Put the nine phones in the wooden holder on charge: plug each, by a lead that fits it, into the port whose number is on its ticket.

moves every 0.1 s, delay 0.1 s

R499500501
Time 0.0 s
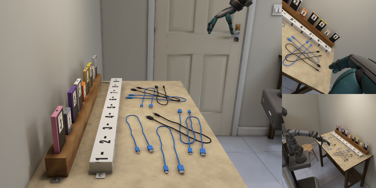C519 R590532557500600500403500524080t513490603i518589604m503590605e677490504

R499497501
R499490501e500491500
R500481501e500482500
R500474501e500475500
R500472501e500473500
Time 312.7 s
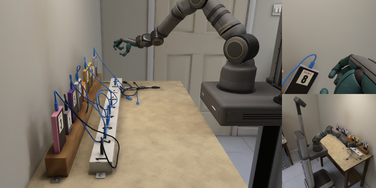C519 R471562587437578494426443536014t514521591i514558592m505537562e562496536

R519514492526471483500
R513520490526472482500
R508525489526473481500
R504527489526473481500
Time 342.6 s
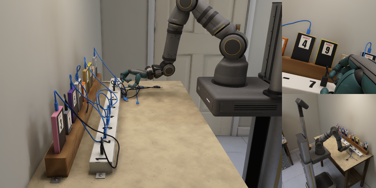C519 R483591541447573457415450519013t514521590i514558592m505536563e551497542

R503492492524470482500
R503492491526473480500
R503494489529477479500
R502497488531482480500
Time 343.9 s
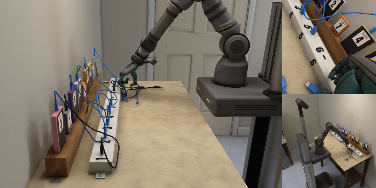C519 R486592535500600500410500457013t514521590i514558592m505536563e557488528

hold
R500500500
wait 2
Rt500500501i500501501
Rt501495507i499507508
R500499500t500484513i498519513
Rt500474512i499525510
Rt500474506i500520504
R500500500t499483501i501511500
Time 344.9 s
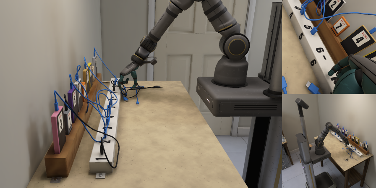C519 R486592534500600500410500457037t515506603i512577604m505536563e557488528

Rt498493499i500505499
Rt498498499i500502499
hold
R500500500501497501500t500505501i500495501
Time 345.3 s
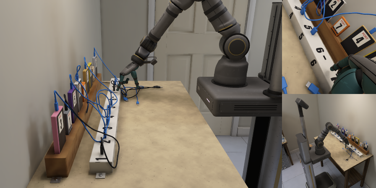C519 R486592534500600500410500457059t513490603i513587604m505536563e557488528

R499501500502492502500t500511501i500491500
R499503500503488502500t500516501i500489500
R499503500503486503500t500514500
R499504500504485503500t500512500i500491499
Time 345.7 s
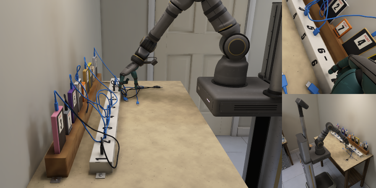C519 R486593534497600502414499449040t513503604i513575606m505536563e556489528

R499503500504485503500t500513500i500489500
R499503500504484503500t500512500i500488500
R499503499504484503500t500503500i500497500m500500499
R500504499504484503500t501514497i502485497m500500498
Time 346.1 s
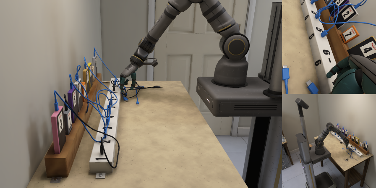C519 R485594534493600506425499434020t513517604i513563605m505536563e554490529

R499504500503485503500t500501500i500496500m501500500
R499503500503485503500t500502500m500500501
R499503500503485503500t500509498i500491498m500500499
R499505500503487502500t500499500i500501500m500501500
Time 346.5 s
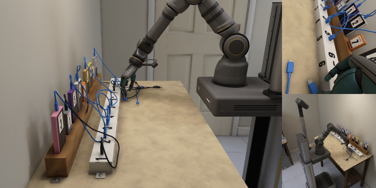C519 R485595534489599508436499423013t513521604i513558605m505536562e553492530

R498508501t500498501
R497511501501497501500i499506501m500500501
R497513501
R497513501t500499500
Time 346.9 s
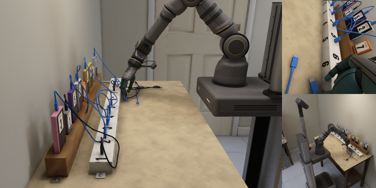C519 R484598534486599509445500417013t513521604i513558605m505537562e551494531

R497513501
R498512501
R499510501
R499508501
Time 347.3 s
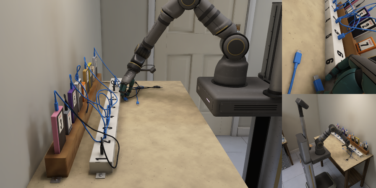C519 R483603534485598510445500417014t513520604i513558605m505537562e548497532

R500506500
R500505500
hold
hold
